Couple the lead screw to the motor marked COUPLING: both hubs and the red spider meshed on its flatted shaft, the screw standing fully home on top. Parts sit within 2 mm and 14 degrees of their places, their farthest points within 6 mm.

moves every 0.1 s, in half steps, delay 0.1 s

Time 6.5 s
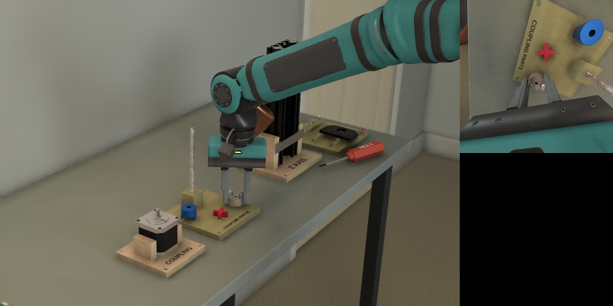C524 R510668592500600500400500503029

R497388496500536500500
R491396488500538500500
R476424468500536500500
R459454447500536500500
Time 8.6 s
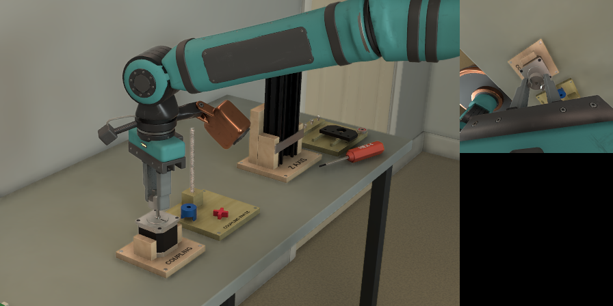C524 R474650550500600500441500581029

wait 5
R503502499
R503506499
R503508499
R503508499
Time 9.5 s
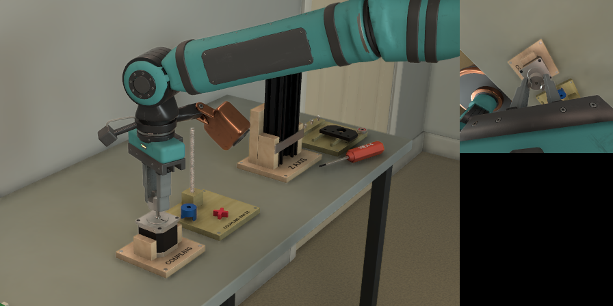C524 R474651550500600500441500580029

R503508499
R503510499
R503514499
R503520499
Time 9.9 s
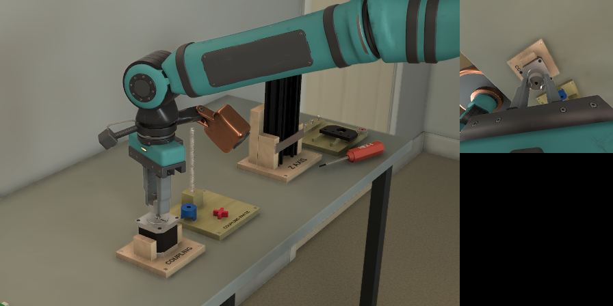C524 R475652550500600500441500580029

R503518499
hold
hold
R503510499
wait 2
R503518499
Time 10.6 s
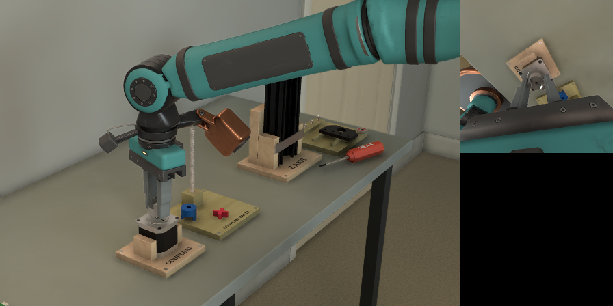C524 R475653550500600500441499580029

R503526499
R503530499
R503528499
R503524499
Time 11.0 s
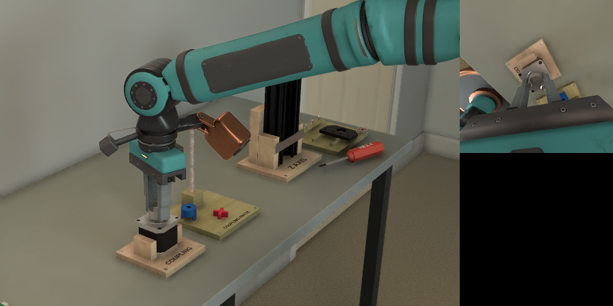C524 R475655550499600500441499580029

hold
R503514499
R503504499
R503500499
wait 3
R503500499500500500511
hold
hold
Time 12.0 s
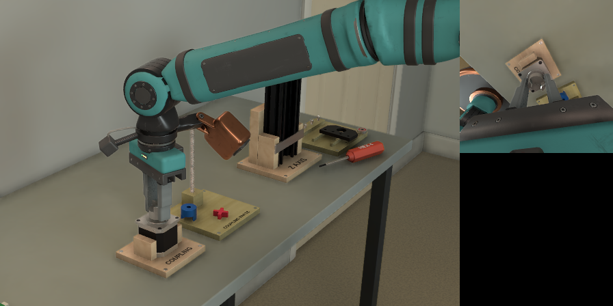C524 R475655550500600500441500580040

hold
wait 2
R502480501
R502460501
R506438506
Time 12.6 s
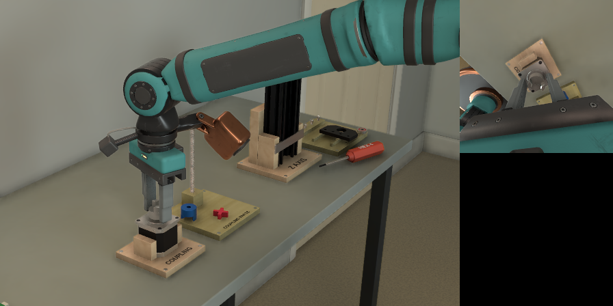C524 R475654550500600500441500580040

R514432512500498500500
R532448532
R551474552500496500500
R571500574500496500500
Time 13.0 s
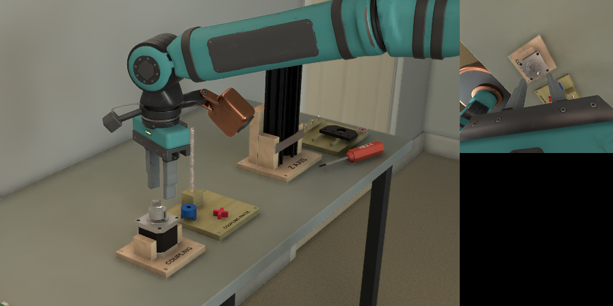C524 R478644554500600500440500580040

R585514589500496500500
R592518598500496500500
R593520600502494501500
R584526591
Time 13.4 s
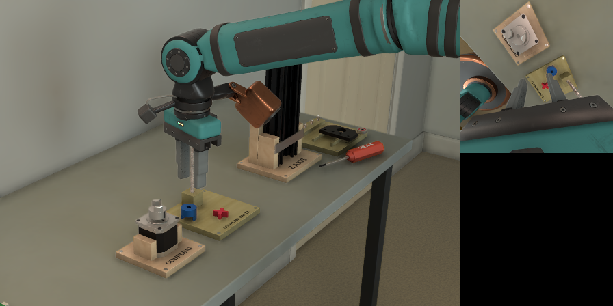C524 R491647568500600499438500578040

R570536576503496499500
R548556550501496498500
R526572526
R511570509
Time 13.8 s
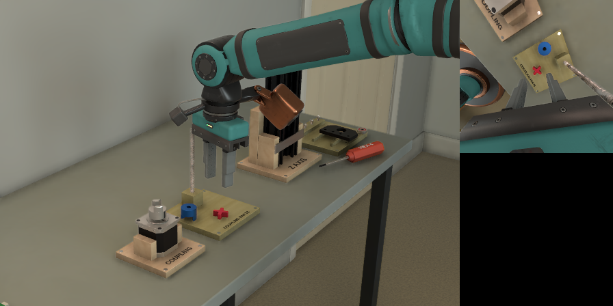C524 R502654580499600500436500576040

R505554503
R503530499
hold
hold
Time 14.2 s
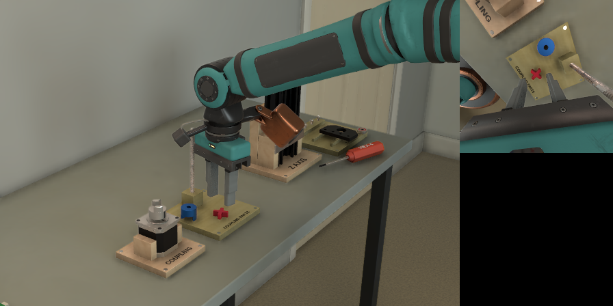C524 R502663580500600500435500576040

hold
R503506499
R503516499
R503530499
R503536499
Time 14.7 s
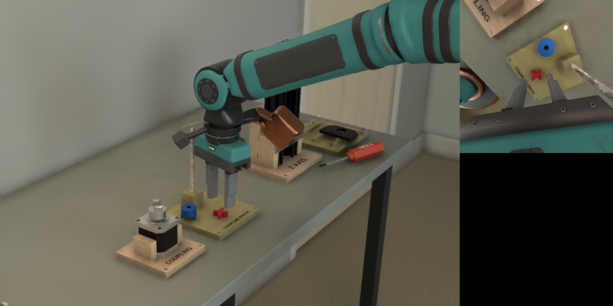C524 R502664580500600500435500576040

R503534499
R503524499
R501512498
hold
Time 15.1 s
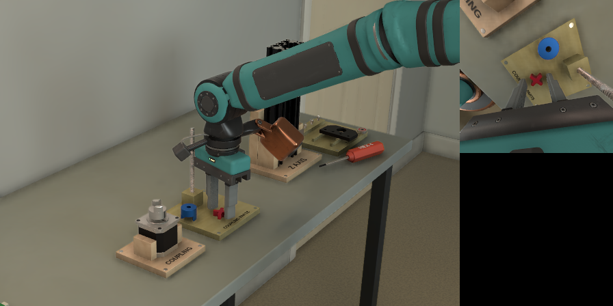C524 R503670580500600500435500576040

hold
R502498501
hold
hold
hold
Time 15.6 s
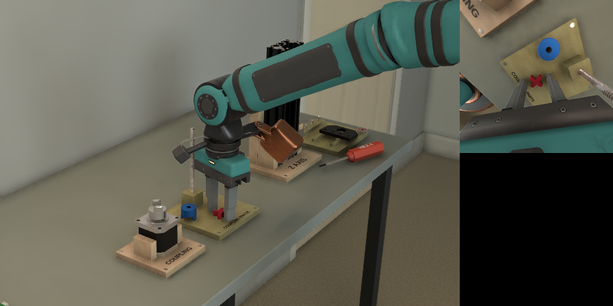C524 R502671580500600500435500576040

R501498498500500500460
hold
hold
hold
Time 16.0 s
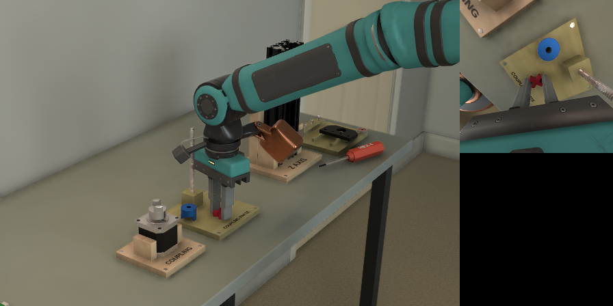C524 R502671580500600500435500576023

hold
hold
R503478499
R503458499500496500500
R503428499502484501500
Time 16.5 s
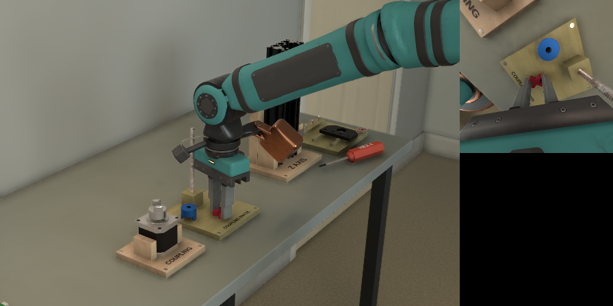C524 R502669580500600500435500576023

R503412499500468500500
R501402498500458500500
R498402495500452500500
R485418482500454500500
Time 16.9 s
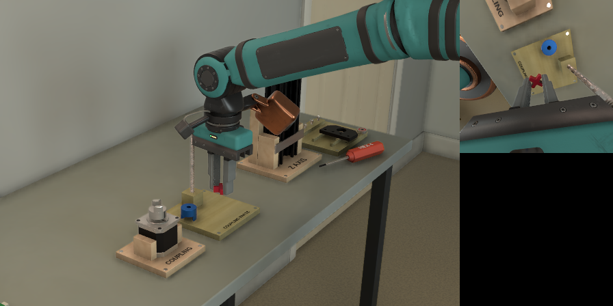C524 R502656580500600500423500564023

R471436465500454500500
R454462447500454500500
R443480434500452500500
R436490427499452502500
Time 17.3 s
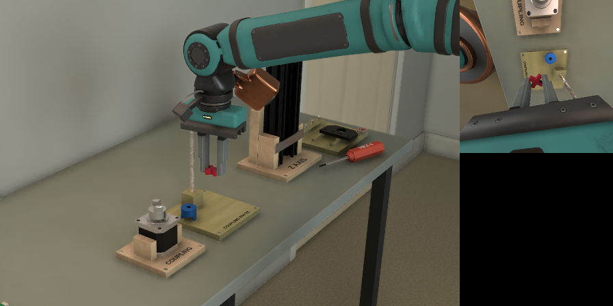C524 R497646574501600500408500540023

R434494426499452502500
R434494426499452502500
R436496425499452502500
R436496425499452502500
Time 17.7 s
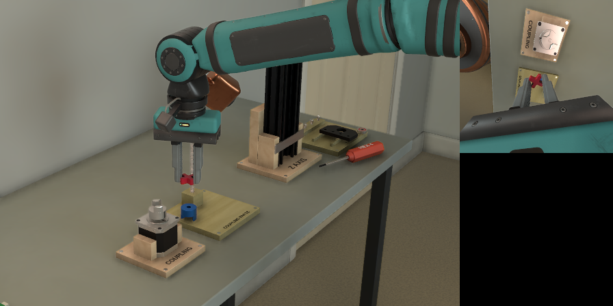C524 R486645562500600501401500513023

R439498429499454502500
R452504443499466502500
R467512461499478502500
R486512480
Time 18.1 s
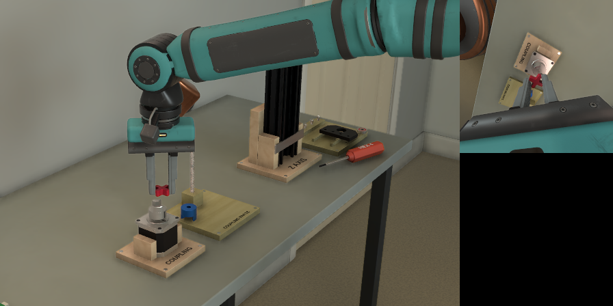C524 R476645551500600500401500488023

hold
hold
hold
R503502499500498500500
R503508499
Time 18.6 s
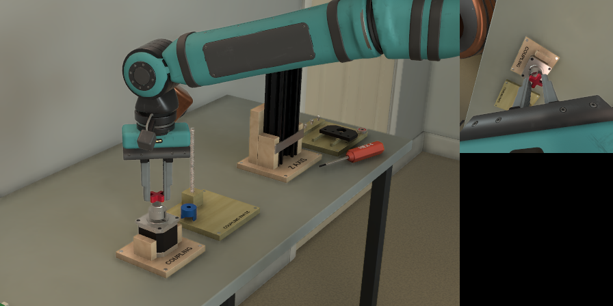C524 R474647550500600500401500486023

R503512499
R503514499
R502514501
R502516501
